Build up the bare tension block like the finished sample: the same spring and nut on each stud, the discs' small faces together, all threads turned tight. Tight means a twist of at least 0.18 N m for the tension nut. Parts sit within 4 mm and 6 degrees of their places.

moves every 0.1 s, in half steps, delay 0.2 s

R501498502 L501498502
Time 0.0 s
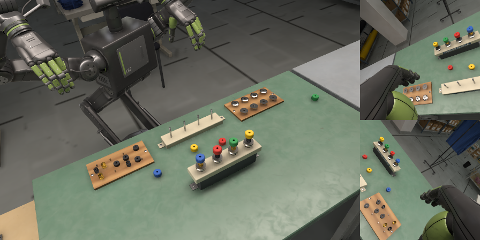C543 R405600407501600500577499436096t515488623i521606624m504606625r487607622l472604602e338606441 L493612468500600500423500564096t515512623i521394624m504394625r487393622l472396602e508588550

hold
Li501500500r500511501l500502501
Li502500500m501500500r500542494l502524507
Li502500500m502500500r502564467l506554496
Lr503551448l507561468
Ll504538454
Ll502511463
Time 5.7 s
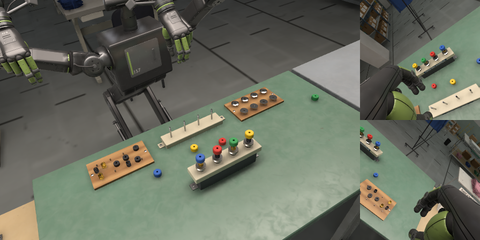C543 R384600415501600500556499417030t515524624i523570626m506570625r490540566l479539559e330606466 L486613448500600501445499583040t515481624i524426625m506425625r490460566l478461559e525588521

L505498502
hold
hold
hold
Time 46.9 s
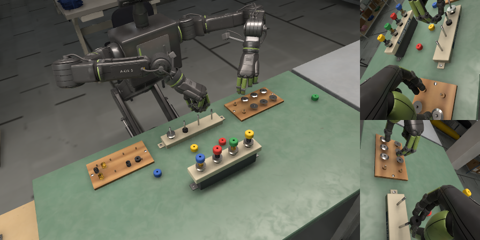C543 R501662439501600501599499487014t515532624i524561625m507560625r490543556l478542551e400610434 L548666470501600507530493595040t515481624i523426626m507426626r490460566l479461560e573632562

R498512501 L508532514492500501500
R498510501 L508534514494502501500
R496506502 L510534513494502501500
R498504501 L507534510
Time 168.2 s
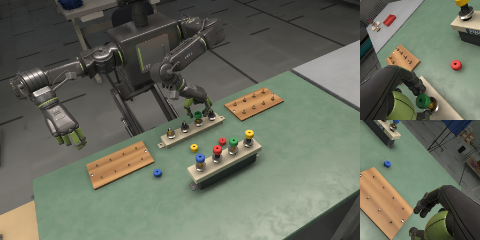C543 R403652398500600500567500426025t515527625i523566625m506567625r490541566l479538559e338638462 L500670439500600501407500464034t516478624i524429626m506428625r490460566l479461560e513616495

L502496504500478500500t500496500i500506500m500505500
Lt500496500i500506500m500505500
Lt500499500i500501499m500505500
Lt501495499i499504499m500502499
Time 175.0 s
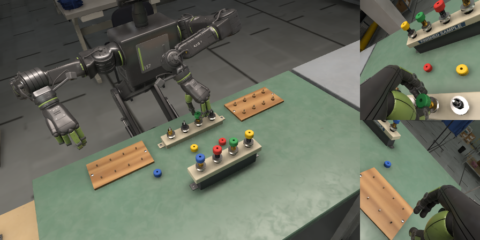C543 R403652398500600500567500426025t515527625i523566625m506567625r490541566l479538559e338638462 L501671439500600500437500578019t515471624i524437625m507437625r490459558l479460553e543616510

L500496504500546500500t500501500i500499500m500499500l500500501
L500496504500510500500t499503500i500497500m500497500
L500498504501474502500t499505500i500496500m500495500
L499498503501444502500t500507500i500493499m500493499r500500502l501501502e460482469
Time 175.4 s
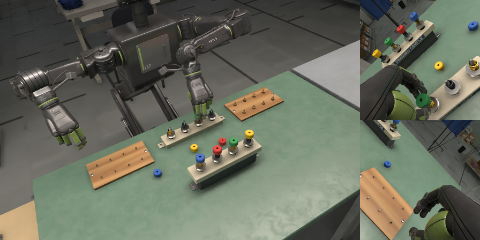C543 R403652398500600500567500426025t515527625i523566625m506567625r490541566l479538559e338638462 L501670439500600500469500595022t516472624i524435626m506435626r490460559l479460553e550619515

L501498502500424500500t500504500m500493499l501502503
L500498500499420498500i500497500m500497500r499499504
L501500502499428498500t500494500i499504500m500504500r500500506l500500505e440492458
L501498502500444500500t500495500i499504500m500505500r500500505
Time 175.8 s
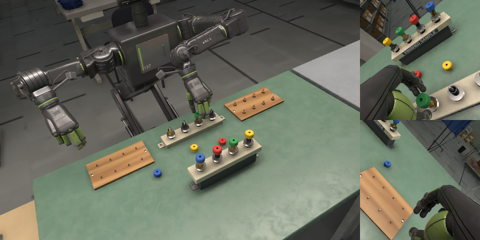C543 R403652398500600500567500426025t515527625i523566625m506567625r490541566l479538559e338638462 L500670439500600500432500573035t515478624i524428625m506427625r490460561l479461556e540616508

L501498502500462500500t500495500i500504500m500505500
L500498504500480500500t500496500i500504500m500505500
Lm500505500
Lt500497500i500504500m500505500
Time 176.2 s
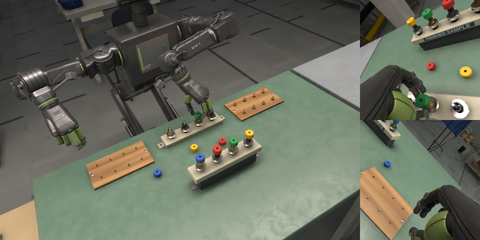C543 R403652398500600500567500426025t515527625i523566625m506567625r490541566l479538559e338638462 L500670439500600500410500543026t515473624i524432625m506432625r490460566l479461560e534616503

L501498502i500501500m500502499
L501498502500504500500t501490497i499504499m500505498r500500498l500500498
L499500503500522500500t502480493i498509497m499509496r500500497
L502500504500544500500t502473490i498512496m499513495l501500497e531496521
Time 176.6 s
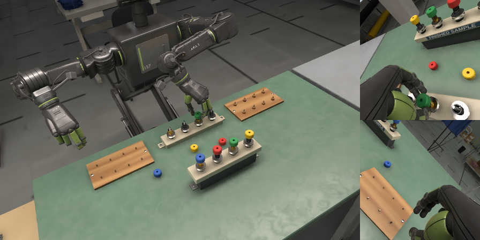C543 R403652398500600500567500426025t515527625i523566625m506567625r490541566l479538559e338638462 L500670439500600500410500543022t515471624i524435625m506435625r490460566l479461560e534616503

L502500504500574500500i499513496m499513494r500500497l501499497
L502498504500598500500m500513494r500500497
L502500504501610502500i498513496r500500497l500500498e576524558
L502500504500610500500r500500497l500500498
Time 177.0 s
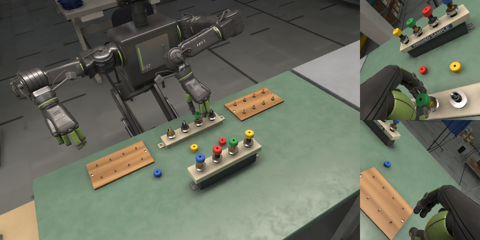C543 R403652398500600500567500426025t515527625i523566625m506567625r490541566l479538559e338638462 L501670439500600500442500582019t517469624i524435625m505436625r490460562l479460556e545617511

L501498502500596500500
L501498502500578500500t497475490i499515495m500512495r500500497l500499498
L499498503498562501500
L499498503498552501500
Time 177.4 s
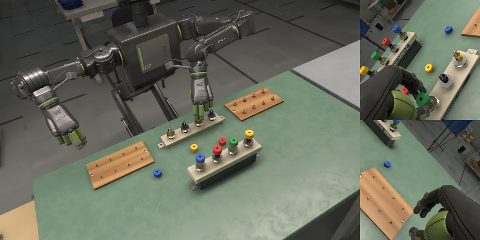C543 R403652398500600500567500426025t515527625i523566625m506567625r490541566l479538559e338638462 L501670439500600501508499600018t520469624i523434625m505437624r491460559l479460554e556624520

L499498503500548500500t494475490r499499499l500499498
L499498503500546500500e504518500
L499498503500536500500
L499498503500524500500t492475490m501510496r500499499
